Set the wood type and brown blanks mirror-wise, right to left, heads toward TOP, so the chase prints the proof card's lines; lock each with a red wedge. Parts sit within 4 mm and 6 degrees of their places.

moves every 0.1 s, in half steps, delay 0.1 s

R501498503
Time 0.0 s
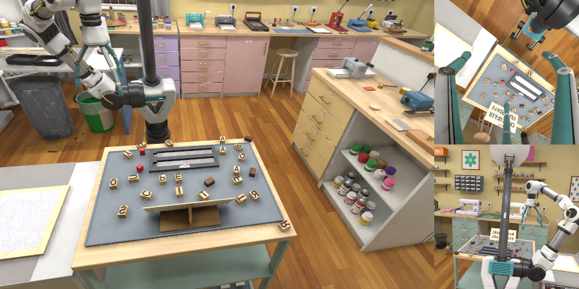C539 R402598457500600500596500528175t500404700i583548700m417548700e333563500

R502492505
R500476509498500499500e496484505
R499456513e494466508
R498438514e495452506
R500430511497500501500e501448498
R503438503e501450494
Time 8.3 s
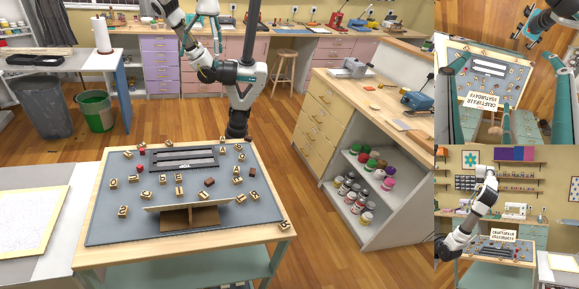C539 R493576482500600500599500490175t500404700i583548700m417548700e446541548

E431487
hold
hold
hold
hold
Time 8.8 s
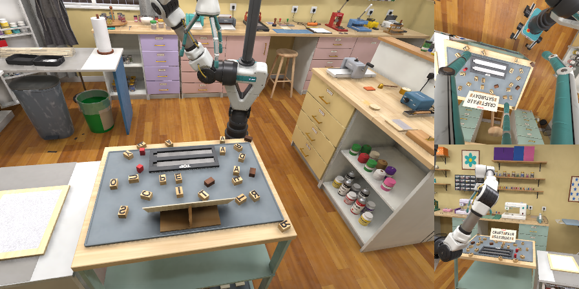C539 R493576482500600500599500490175t500404700i583548700m417548700e446541548

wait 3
R504494503
R503484505e496492502
R504466509498500501500e496476506
R505448511e496462506
R504434509e500454500
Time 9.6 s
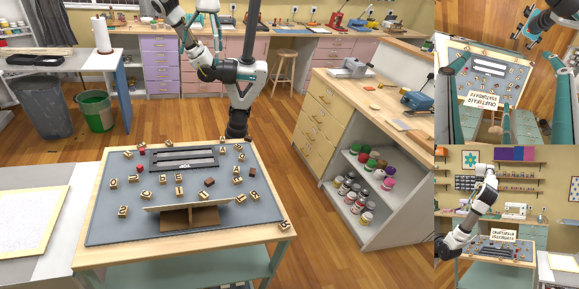C539 R493571483500600499599500490175t500404700i583548700m417548700e446537549

R504434503e500454496
R502440499e499456494
R503448501500500500500e495458494
R503448501e495458494
R502450499e494458492
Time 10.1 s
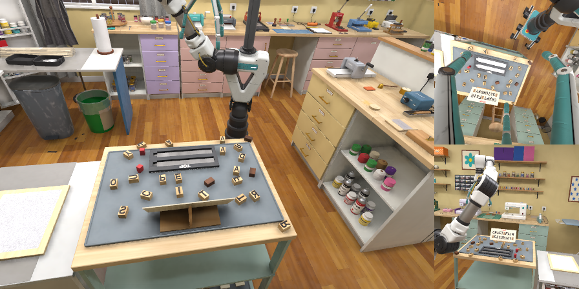C539 R493557484500600499599500490175t500404700i583548700m417548700e447527549

R503452496e494460492
R502462495500500500500e491462491
R502476495e489474492
R503490496502500499500
hold
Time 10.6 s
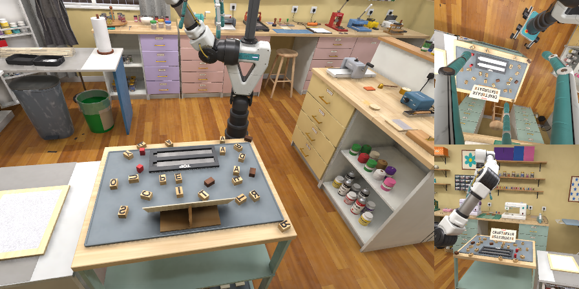C539 R493551482500600500599500489175t500404700i583548700m417548700e446519547

hold
hold
hold
hold
R502498504
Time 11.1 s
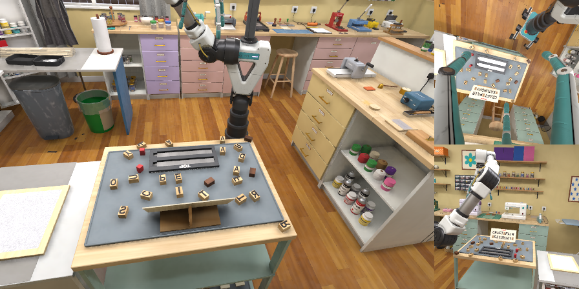C539 R493551482500600500599500490175t500404700i583548700m417548700e446519546

R500498504
R496496506499500498500
R494494507498500496500e487504515
R492494511497500495500e483504521
R488492512497500493500e482504526
R485492514498500490500e476508529
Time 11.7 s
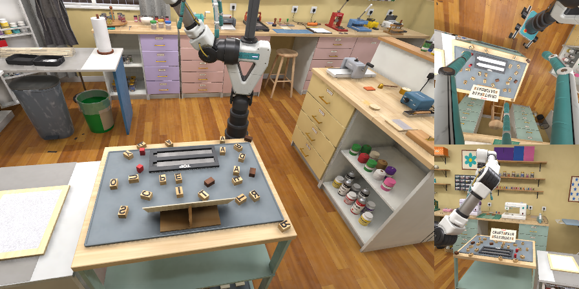C539 R491550483503600499599497490175t500404700i583548700m417548700e444519550

R481492516497500488500e473510533
R477492517496500486500e470512539
R476492520495500485500e467516542
R473490522493500481500e464518546
R471490523492500479500e463522548
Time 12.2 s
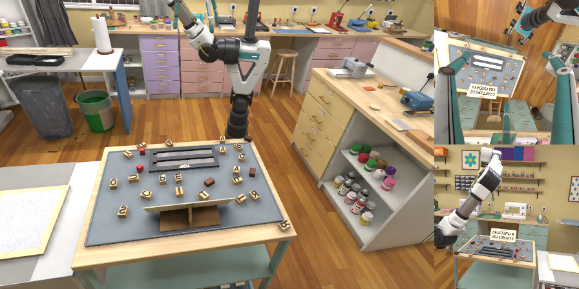C539 R486549486515599495598485490175t500404700i583548700m417548700e439521558

R470492525492498477500e460524552
R470492525491498476500e460528555
R471492527490498474500e456532556
R469492528488496470500e456538556
R468492526487496468500e452546558
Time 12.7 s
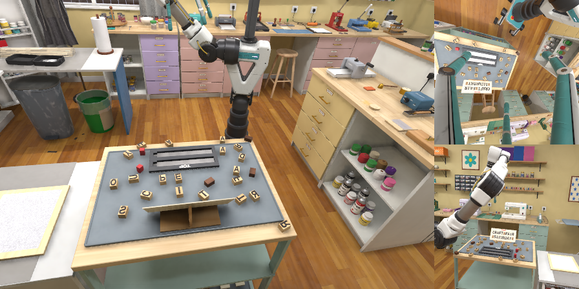C539 R480547491534593489594465493175t500404700i583548700m417548700e430527571

R468494526486496465500e452552558
R470494525485494463500e451558556
R471494527484494461500e451564554
R472492524482492458500e451572550
R473492522481492456500e450578548
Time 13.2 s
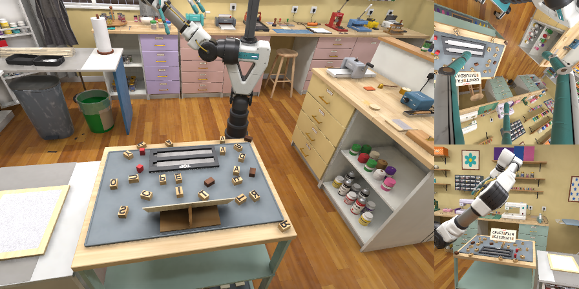C539 R474545496560578481579439503175t500404700i583548700m417548700e420539583

R476494520479490452500e451586541
R479492517479490450500e452590534
R482492513478488449500e453596527
R484490508477488447500e455600517
R488488503476486445500e458604505
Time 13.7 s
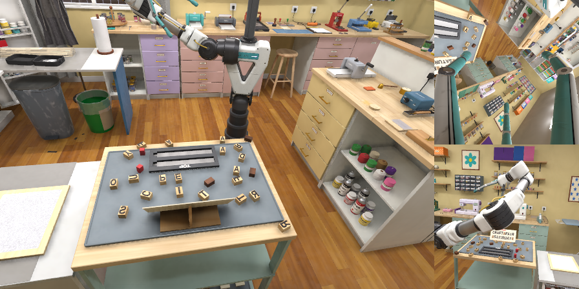C539 R470541499586545477550416520175t500404700i583548700m417548700e410558591

R491486500478486444500e460610495
R495484494478484444500e464606480
R500484487480482443500e468606469
R508482480481482442500e472602456
R516480473484480443500e476600445
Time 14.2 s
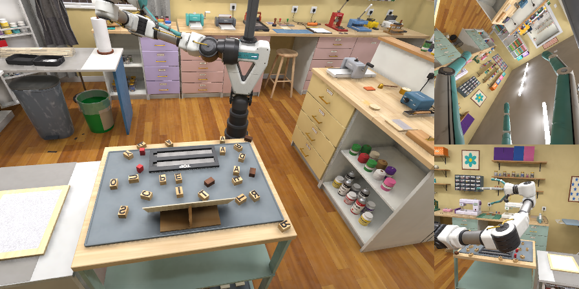C539 R469536497599501484507408538175t500404700i583548700m417548700e402581587

R524478466487480444500e480590434
R535478461491478444500e488578424
R549476454495476447500
R563476450501476451500e501560404
R575470440509476454500e506528406
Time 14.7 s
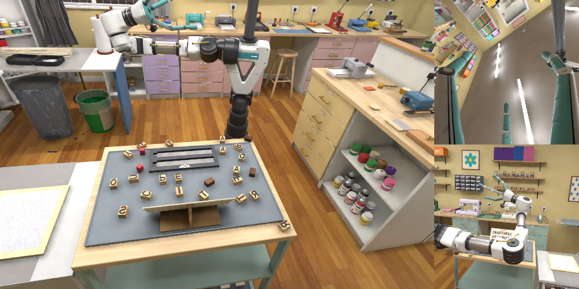C539 R477528489592460502462417540175t500404700i583548700m417548700e400602566

R578450423531478454500e509502421
R561432400564480452500e508494438
R528432376597480452500e505492469
R498452366618478455500e500490496
R488486364628474457500e496488515
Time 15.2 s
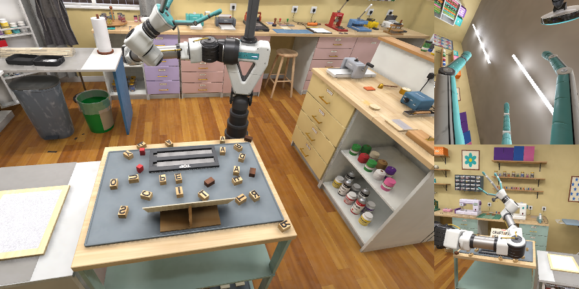C539 R486514465572432487431428491175t500404700i583548700m417548700e402601552

R496526367633470459500e496488520
R515564378637464462500e496488520
R537596401634462465500e494490520
R547620427623470475500e495486522
R538626453594486493500e494486529
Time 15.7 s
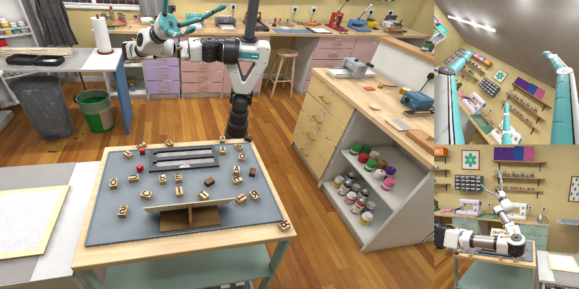C539 R490530436566451443431493428175t500404700i583548700m417548700e402598553

R511600477550506516500e493482537
R485564492507520534500e494488538
R470536492483526543500e495490536
R466520494471528547500e497494530
R465512497467526547500e496496529
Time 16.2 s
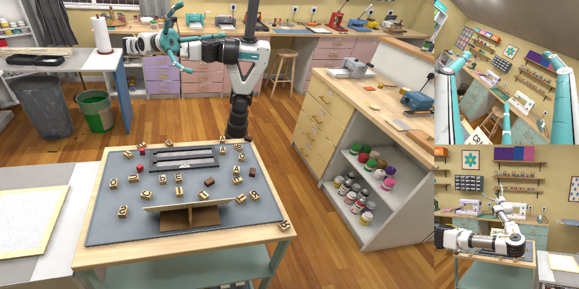C539 R486547431565472430425486436175t500404700i583548700m417548700e401596561

R467512500467524547500e497496526
R468512502468522544500e498496528
R469510504468520544500e499502529
R472510507469520546500e497504530
R473510508469518546500e499506527
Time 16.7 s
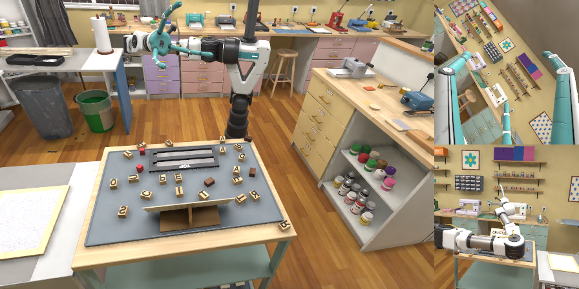C539 R476549431560475424426447459175t500404700i583548700m417548700e400595567

R478512510468516549500e500504524
R484518512469514550500e500504524
R493522508470510550500e499504512
R517542499476502556500e500502491
R554572488485486567500e502500457
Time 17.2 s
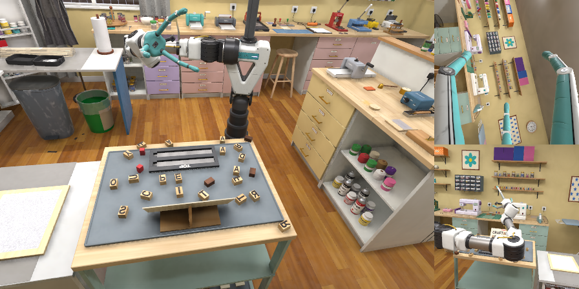C539 R473554432562480424450416481175t500404700i583548700m417548700e400596569

R590602484496470575500e506494429
R606624485505460580500e511490411
R603630493510456577500e514480405
R588624504511456574500e519472414
R571616515510456573500e521462419
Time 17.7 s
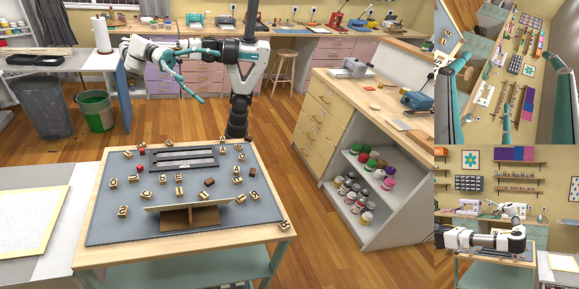C539 R494582431580520444507403476175t500404700i583548700m417548700e403593551

R552608522510456573500e524452424
R533600527511458570500e527450432
R516588528512460567500e530446437
R499576529511460566500e531444443
R486568531512462563500e534442446
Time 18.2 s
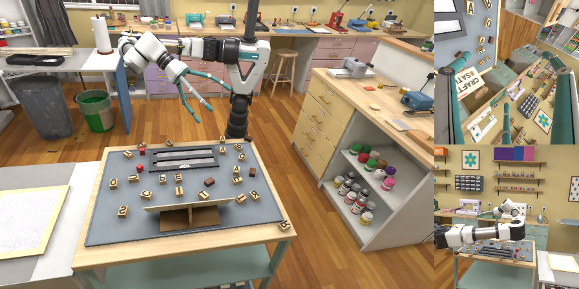C539 R500608438572564472561423481175t500404700i583548700m417548700e409582536

R474556530513464560500e535442452
R465544530512466558500e526438476
R456530530513468556500e526442481
R451518528514470553500e527446483
R448510527515474550500e526452485
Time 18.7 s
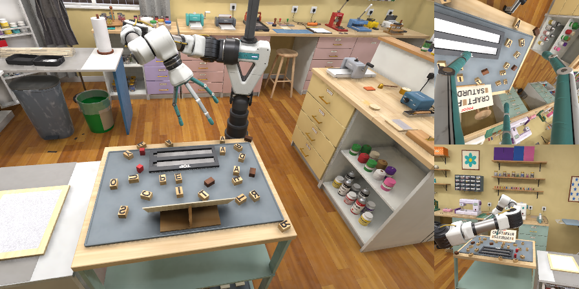C539 R489620446542590494590458496175t500404700i583548700m417548700e416568527

R449502522515476546500e526458485
R449494522514478544500e523462492
R450486521514482540500e523466492
R452482521514484538500e521466497
R458478518514486533500e518470500
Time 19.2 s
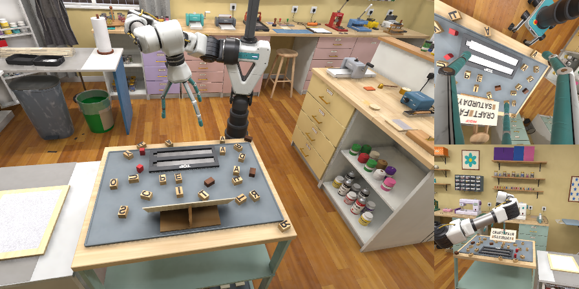C539 R475619451512599507599488508175t500404700i583548700m417548700e423559523

R459476517513488532500e516474501
R465474514513490527500e512480503
R470476512511492523500e512480506
R476478509509494520500e508484507
R480480509508494516500e504488509
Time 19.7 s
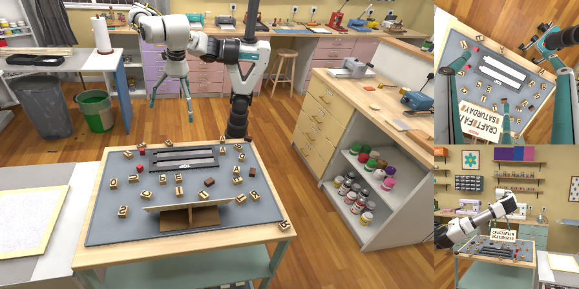C539 R465615454492599515599506516175t500404700i583548700m417548700e428553521

R486484509507496514500e502492508
R490488507505498511500e498496510
R495490504e496498511
Re492502511
R503496501e490504511
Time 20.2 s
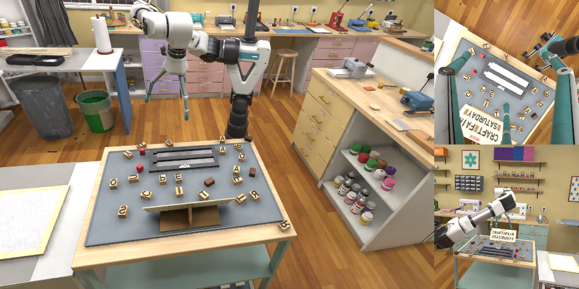C539 R462612456485597518598512518175t500404700i583548700m417548700e430551521

Re491508509
Re489506510
Re488504512
hold
hold
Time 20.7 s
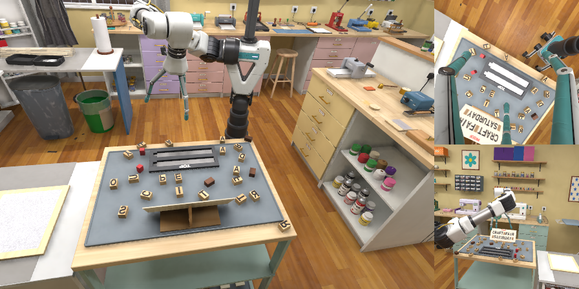C539 R462612456485597518598512518175t500404700i583548700m417548700e430551521

hold
R509498500500498500500
R520500495497496495500
R536504487495494489500
R557508480491494482500e503504492
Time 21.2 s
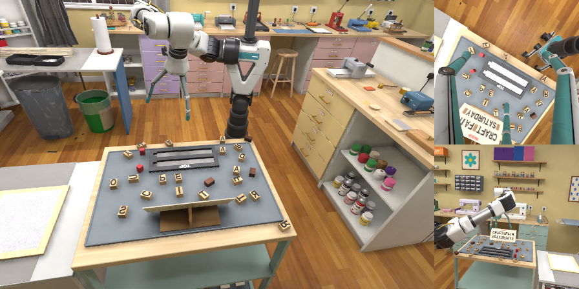C539 R465613454487598517598510519175t500404700i583548700m417548700e430551520

R577510472487492477500e506502490
R602510467484492470500e509502487
R622506462483490464500e507510483
R642502459481490456500e510510480
R662492459479492450500e510512480
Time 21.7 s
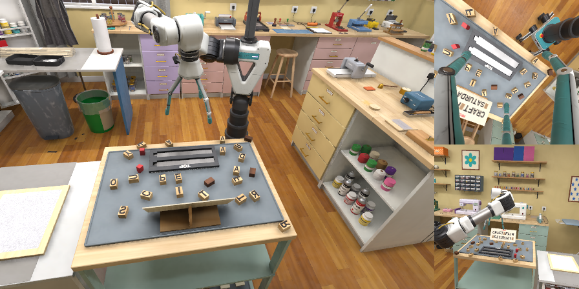C539 R489615446509599506596489526175t500404700i583548700m417548700e433551516

R678482460478496444500e510512480
R689466459480500439500e511514477
R696452460480502434500e514516473
R698434459482508429500e515520471
R693420459485514427500e513524472
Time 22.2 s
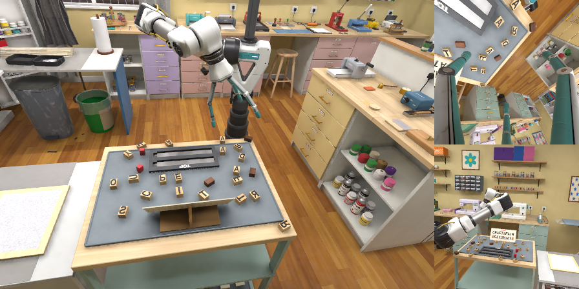C539 R533607436552585492582452531175t500404700i583548700m417548700e438553510

R681406456489520426500e513524472
R666396452493526424500e515524471
R644392445498534426500e517526470
R620396436503540428500e517528470
R596404428508544432500e517530470
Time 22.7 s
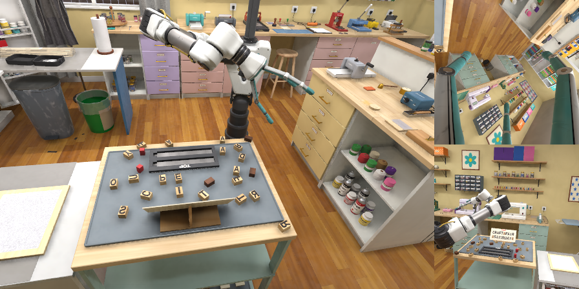C539 R570583424585546475551416519175t500404700i583548700m417548700e444556503

R572418419512548437500e519532469
R548438415517552443500e519534469
R528462414522554449500
R509486416527556458500
R495510420528556467500e517532474
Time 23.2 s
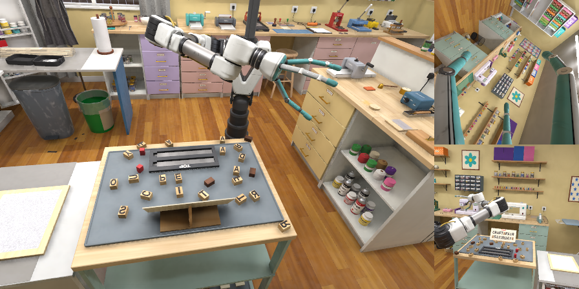C539 R581569403583517447515402492175t500404700i583548700m417548700e449560497

R486528429529554473500e517534474
R480550439532552478500e518536474
R474562450533548485500e518528478
R471568463531544490500e516524482
R473570475529538495500e515520484
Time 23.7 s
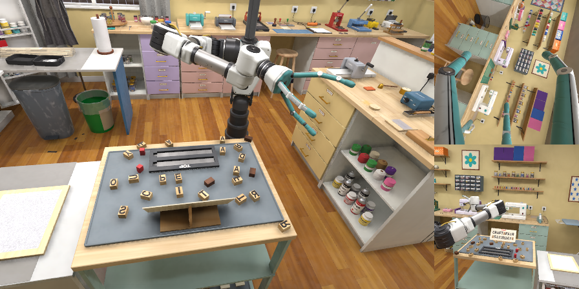C539 R574580387561522424492406467175t500404700i583548700m417548700e454566492

R475568485526534499500e517516485
R479562492524530500500e515510489
R481556498521524501500e513512490
R485544501517518503500e509512491
R490530502511512504500e508508494
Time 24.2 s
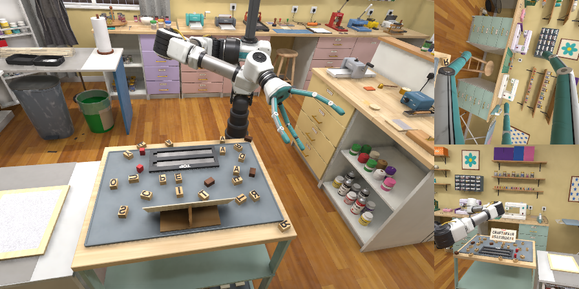C539 R568595385544536418483413453175t500404700i583548700m417548700e457569490

R495516503505508502500
R499506503503504501500
hold
hold
R504498503
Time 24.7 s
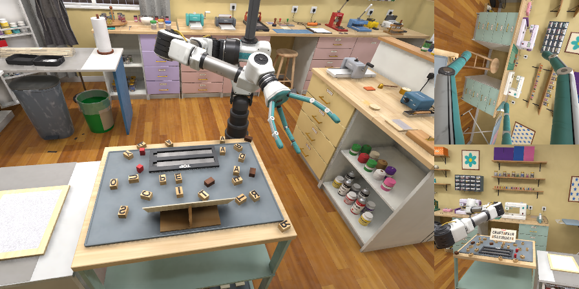C539 R567597385541538417482414452175t500404700i583548700m417548700e458569489

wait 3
R504496505
hold
R504494505
hold
hold
R504498503
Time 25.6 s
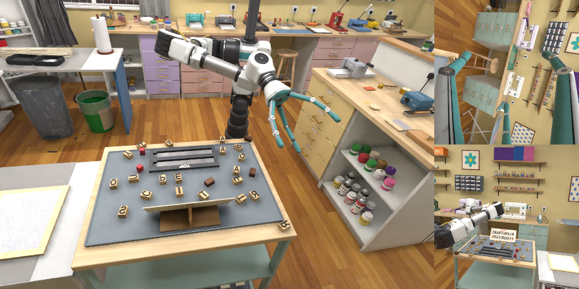C539 R567597385541538417482414452175t500404700i583548700m417548700e458568489

Rt500501500i499500500m501500500
R496506497504504500500t500507500i494497500m506497500
R487516491513510498500t500512500i490494500m510494500
R476528483521518497500t500511500i490494500m510494500
R467538478527524496500t500511500i491494500m509494500
R461548479533528495500t500511500i490494500m510494500e524484495
R457556480538532495500t500511500i491494500m509495500e532480493
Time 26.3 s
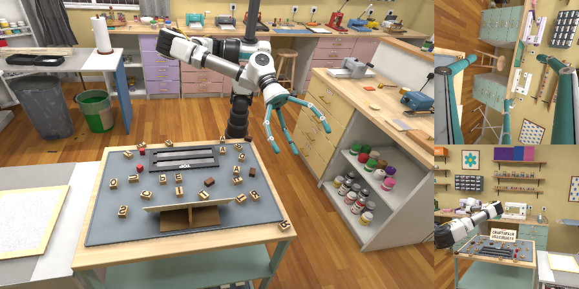C539 R562603382533548419475422443147t500420700i569540700m431540700e461566489

R454562487542536495500t500511500i490495500m510495500
R455568493547538496500t500511500i490495500m510495500
R456574501548540495500t500511500i490495500m510494500
R459578511550542494500t500511500i490494500m510494500
R463582520553544495500t500511500i490494500m510494500e549514481
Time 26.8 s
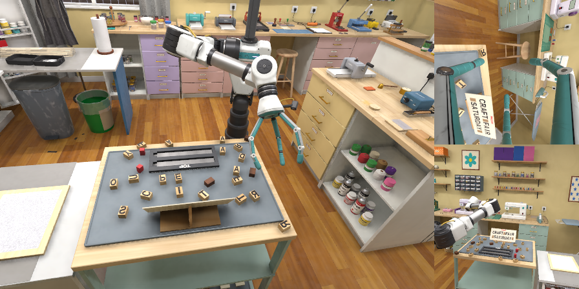C539 R550620380515573433454445430111t500438700i554531700m446531700e469565486

R470584525553544495500t500511500i490494500m510494500e556520478
R477586531551542496500t500511500i490494500m510494500e556526478
R483588535550542494500t500512500i490494500m510494500e557538475
R491584537548540495500t500512500i490494500m510494500e560544476
R498582538546538494500t500505499i494496499m506497499e561550475
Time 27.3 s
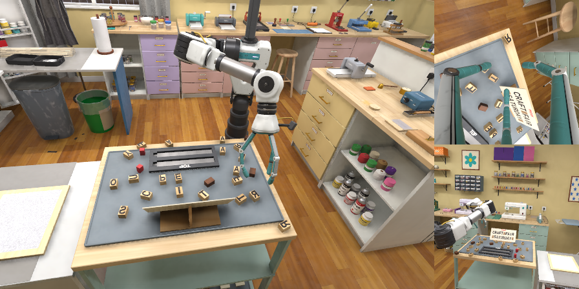C539 R543641387501593464429476434074t500457700i538522700m462522700e481571481

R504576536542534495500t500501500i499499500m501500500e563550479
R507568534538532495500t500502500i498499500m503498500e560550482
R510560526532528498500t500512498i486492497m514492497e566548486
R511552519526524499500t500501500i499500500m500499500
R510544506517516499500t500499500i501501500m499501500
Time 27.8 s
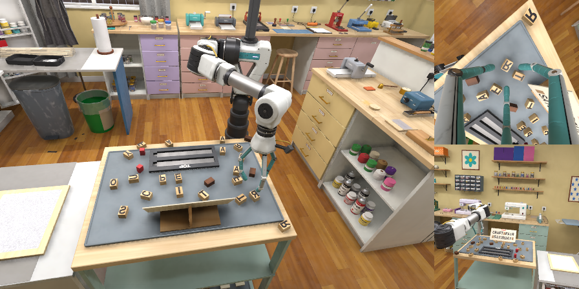C539 R543658396500600494414496450049t500468698i526515698m474515698e494581478

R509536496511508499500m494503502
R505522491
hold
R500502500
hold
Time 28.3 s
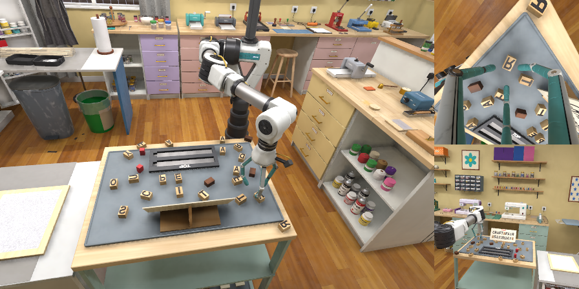C539 R544664396500600501411500454060t500464699i531518699m468518700e501586477

hold
R514494496495498498500
R526490490491498495500
R533492486491498495500
R533502486494498496500
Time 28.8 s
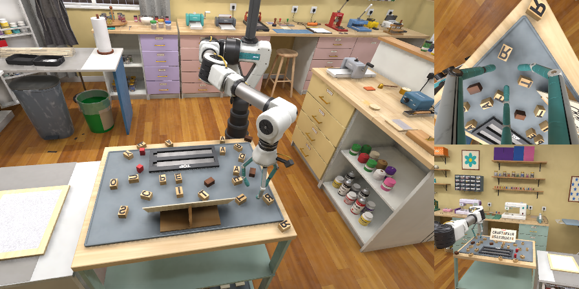C539 R547664394501600497412500453060t500464699i531518699m468518700e501586477

R523506492
R512502497
hold
R501496502
hold
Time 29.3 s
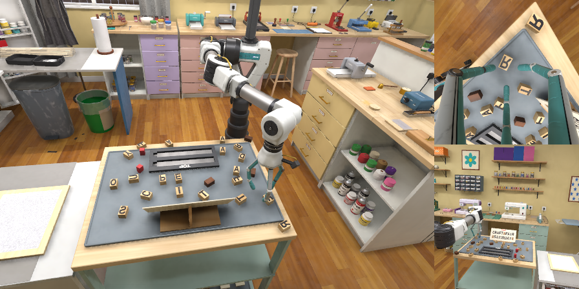C539 R550664392503600496412500453060t500464699i531518699m468518700e505587477

hold
R514494502495492498500
R528492498492484497500
R537496494492482497500
R539504495495486498500
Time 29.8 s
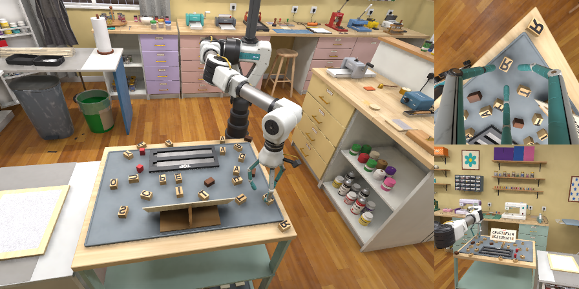C539 R553664391504600493415500448060t500464699i531518699m468518700e506587477

R528506498496492497500
R513502500
hold
hold
hold
